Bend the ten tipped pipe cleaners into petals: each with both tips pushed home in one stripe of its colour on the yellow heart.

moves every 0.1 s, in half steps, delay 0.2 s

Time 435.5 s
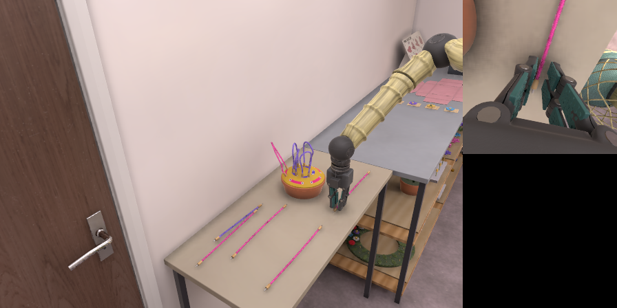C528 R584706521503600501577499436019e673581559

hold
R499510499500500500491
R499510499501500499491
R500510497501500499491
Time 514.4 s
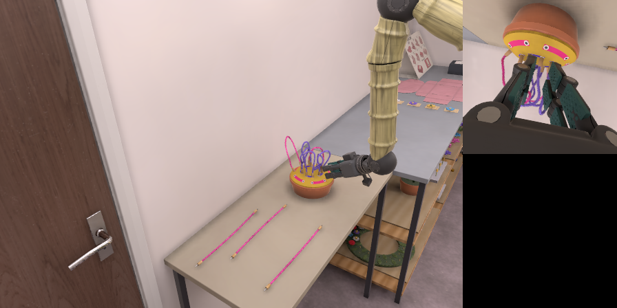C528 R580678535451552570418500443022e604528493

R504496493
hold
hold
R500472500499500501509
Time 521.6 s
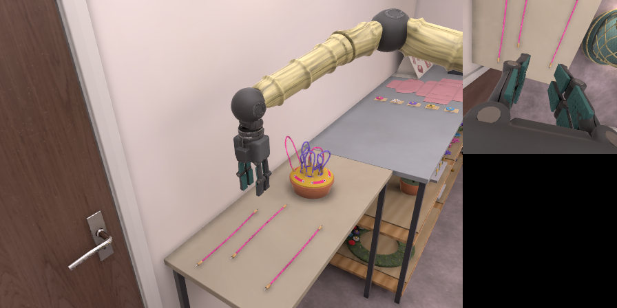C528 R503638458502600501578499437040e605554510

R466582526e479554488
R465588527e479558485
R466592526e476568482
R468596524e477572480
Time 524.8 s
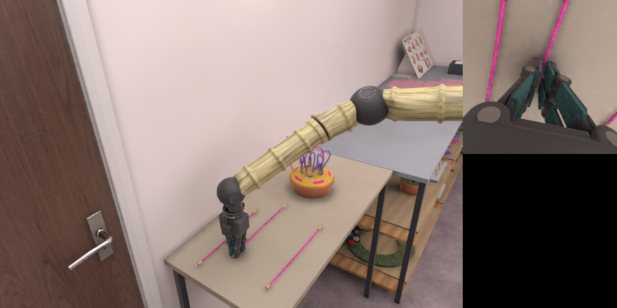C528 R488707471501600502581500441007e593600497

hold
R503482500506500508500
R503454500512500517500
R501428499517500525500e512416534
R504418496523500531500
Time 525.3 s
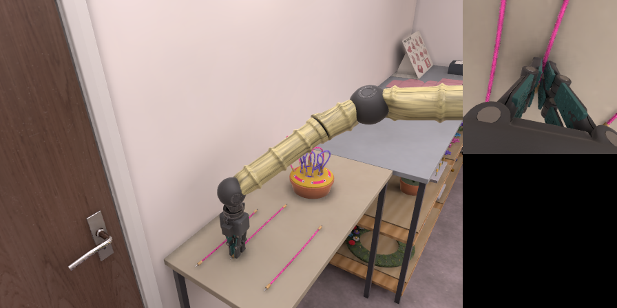C528 R488705471497600505580505441007e594593500

R506412497529500542500e514380520
R507410496533498549500e514376505
R507410496536496549500e508390489
R503412497539494546500e504412479
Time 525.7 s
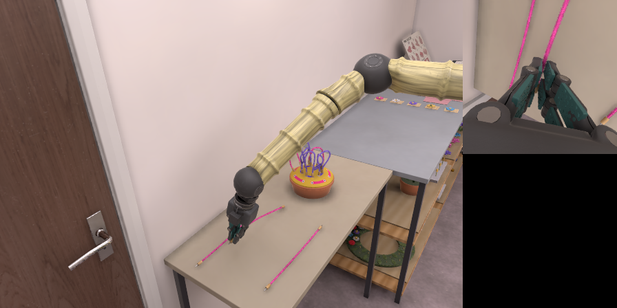C528 R489686471470592525574539446007e598568504

R500418497541490541500e497430469
R500420497546486533500e493442462
R501418499551482528500
R506416503557484522500
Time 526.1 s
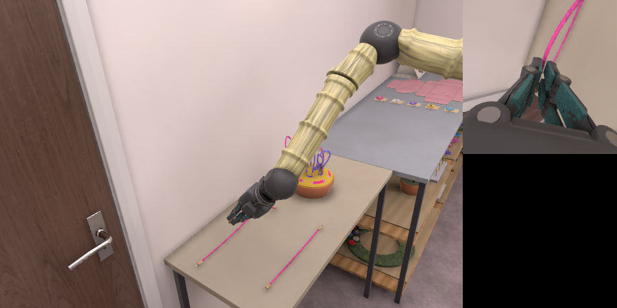C528 R490667470440566545559575468007e598551499

R514420508557490511500
R527426515554496502500e494440441
R548434528549502495500e504440453
R567442537545508488500e508440455
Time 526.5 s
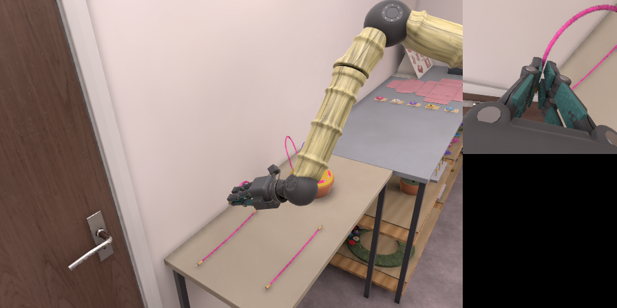C528 R492649471428537559550586508007e596537486

R578452546544512484500e511442457
R585458550541516481500e511450463
R585464550538518481500e512456467
R585470550534518483500e510464470
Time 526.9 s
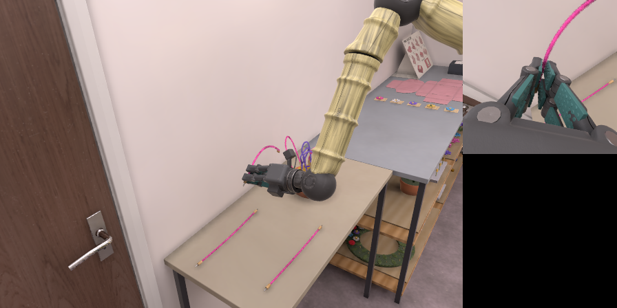C528 R510636481435520573561572535007e599523478

R588478553531518486500e507474479
R593482557527520490500e507482490
R594492558520522494500e507492504
R594500558513522498500e507500515
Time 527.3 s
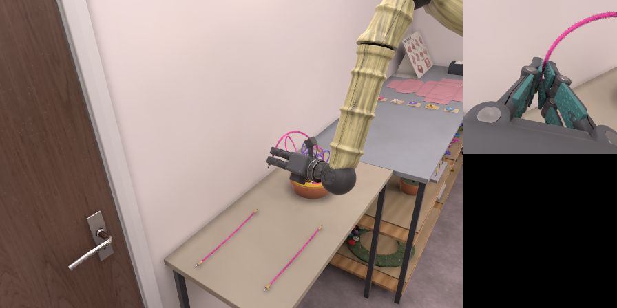C528 R527631490444510582571557542007e602516473

R590504557507520501500e510502527
R587504554503520500500e515502534
R590506557501520499500e517500539
R593506560501520499500e519502544
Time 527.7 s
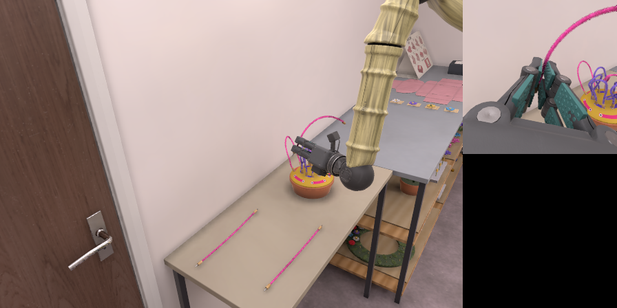C528 R548630502455503589576553536007e605515479

R593506560500520500500e522502544
R591508558500522500500e513496518
R587516557500522500500e499500496
R578526549501520499500e494518511
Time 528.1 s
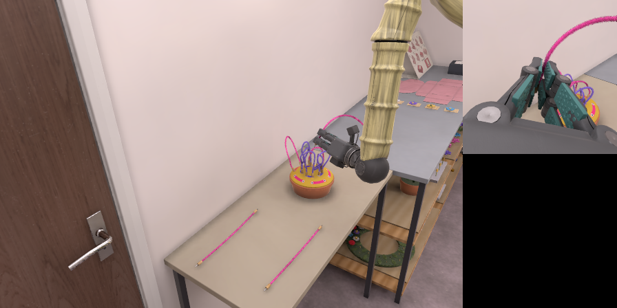C528 R568631515467503594581553526007e609514486

R571546544501520499500
R564568543500518500500e470558516
R550582535500512500500e453570493
R536588521500508500500
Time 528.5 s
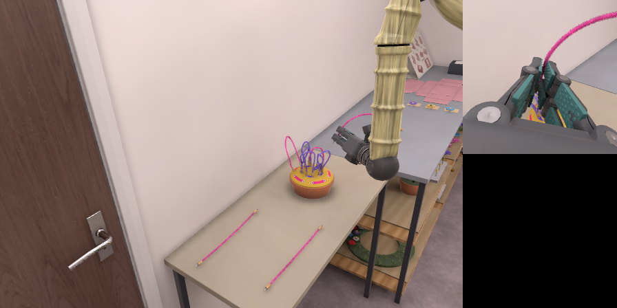C528 R587641527482503598583553514007e606521489

R529596519
R524604529e472602534
R515598542e485594541
R506582551499500499500e493578535
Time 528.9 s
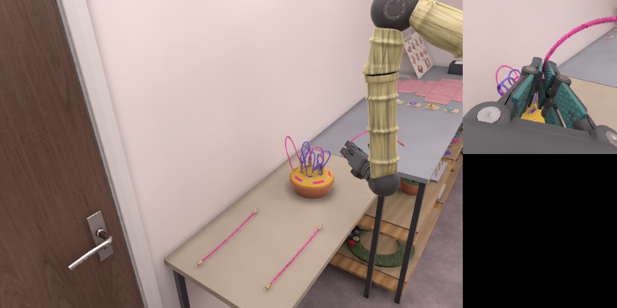C528 R594659531485502599584553512007e597542492

R498560551e499554527
R492542545e503536523
R492526537
R493516527
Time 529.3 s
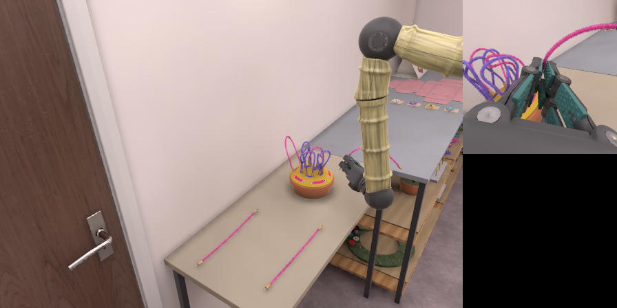C528 R595677544485502599584553511007e597556499

R496506513
R499500501
hold
hold
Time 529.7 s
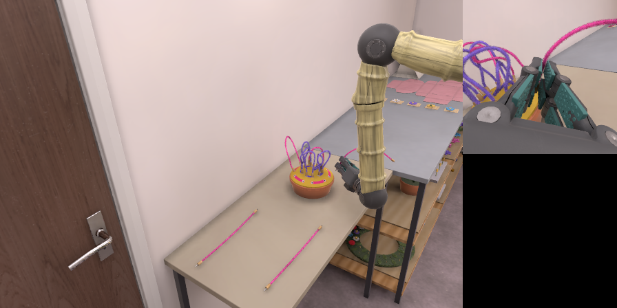C528 R594679548485503599584553511007e597557500

hold
hold
hold
hold
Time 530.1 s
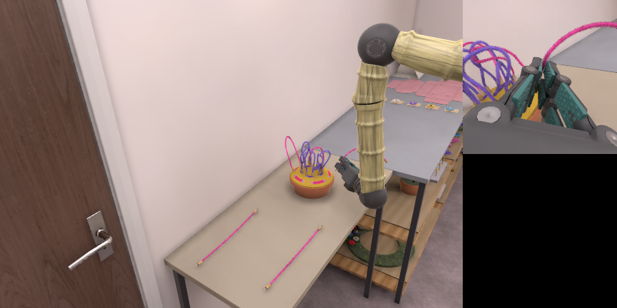C528 R594679548485503599584553511007e597557500

hold
hold
hold
hold
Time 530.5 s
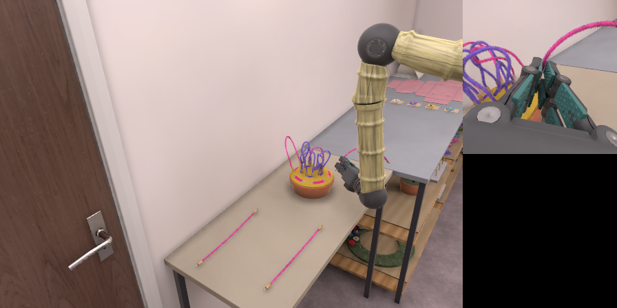C528 R594679548485503599584553511007e597557500

hold
hold
hold
hold
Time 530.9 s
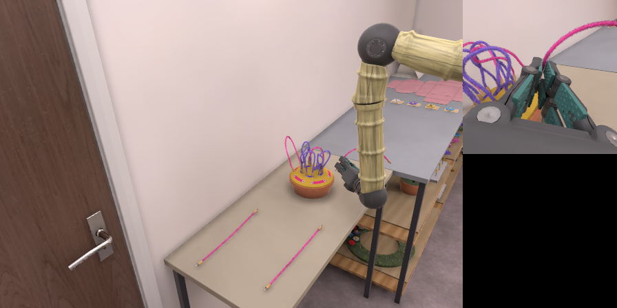C528 R594679548485503599584553511007e597557500

hold
hold
hold
hold
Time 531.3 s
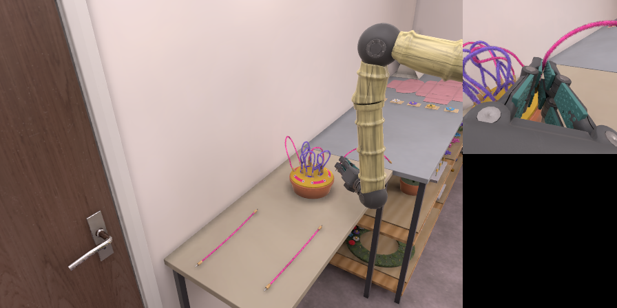C528 R594679548485503599584553511007e597557500

hold
R495504520
R488508538
R482514547
